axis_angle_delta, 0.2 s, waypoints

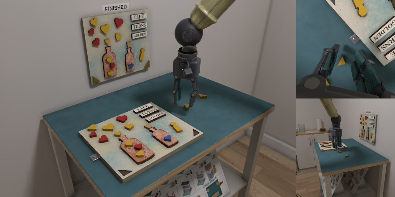R 611 -49 62, 0 0 -100, 93 38 0, 41. Base. Camera 157 582 477, 63 -62 -47, -71 -70 -2

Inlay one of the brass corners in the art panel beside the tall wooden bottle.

position: 1.1 -1.9 -1.6; rotation: -0.02 0.01 -1.00 8.5
base: 0.0 0.0 0.0
